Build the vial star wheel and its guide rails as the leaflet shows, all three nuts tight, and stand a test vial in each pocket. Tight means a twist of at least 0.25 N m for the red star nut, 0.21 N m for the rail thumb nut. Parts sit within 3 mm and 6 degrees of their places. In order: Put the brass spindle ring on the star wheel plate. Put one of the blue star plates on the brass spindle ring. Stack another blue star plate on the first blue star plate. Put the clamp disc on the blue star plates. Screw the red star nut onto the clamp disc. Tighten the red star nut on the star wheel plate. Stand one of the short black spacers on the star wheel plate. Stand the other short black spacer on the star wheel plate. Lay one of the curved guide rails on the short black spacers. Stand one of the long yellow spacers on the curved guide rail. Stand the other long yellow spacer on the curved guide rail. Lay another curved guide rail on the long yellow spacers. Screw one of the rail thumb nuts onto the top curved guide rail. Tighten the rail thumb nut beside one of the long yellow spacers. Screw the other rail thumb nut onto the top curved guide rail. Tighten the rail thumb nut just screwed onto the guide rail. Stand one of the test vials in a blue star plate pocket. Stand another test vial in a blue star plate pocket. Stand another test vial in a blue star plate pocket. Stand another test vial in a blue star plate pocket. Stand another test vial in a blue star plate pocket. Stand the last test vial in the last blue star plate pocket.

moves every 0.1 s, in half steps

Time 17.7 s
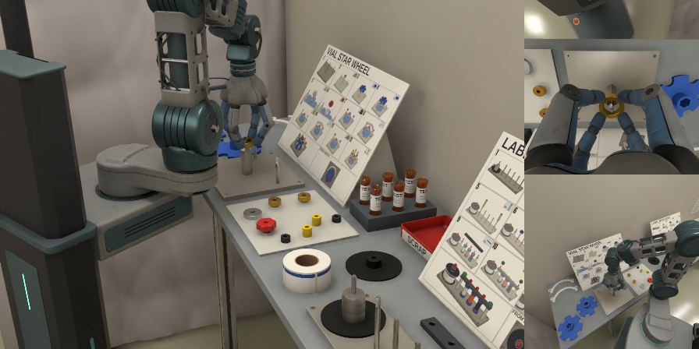C523 R487641643500600500543500590038t500472656i528500656m500528656r472500656e461545584

hold
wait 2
R500500500
R498502500
R498506500
R498508500
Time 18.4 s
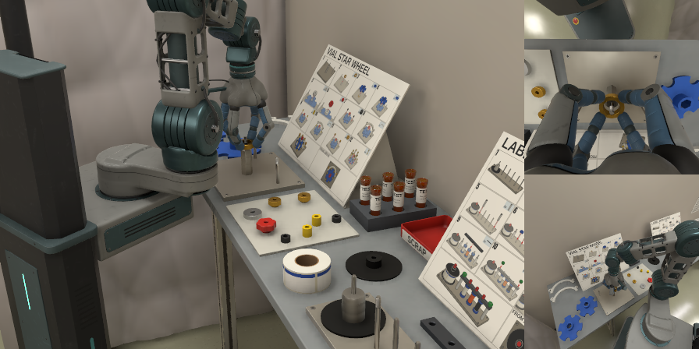C523 R487642643500600500543500590038t500472656i528500656m500528656r472500656e461545584

R500510500
R500508500
hold
hold
R500502498
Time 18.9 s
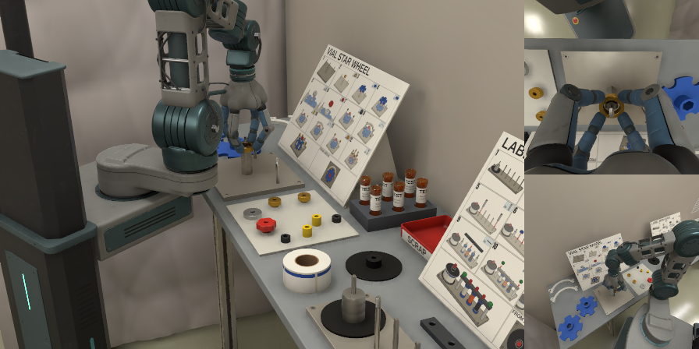C523 R487644643500600500543500590038t500472656i528500656m500528656r472500656e462545585

R500516498
R500534500
R500548502
R500554500
R500548500
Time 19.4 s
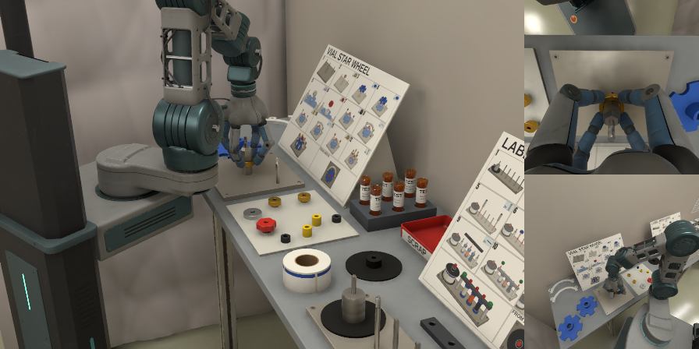C523 R487655643499600500543500590038t500472656i528500656m500528656r472500656e464545590

R500540498e506510522
R500526500
R498514498
R500506502
hold
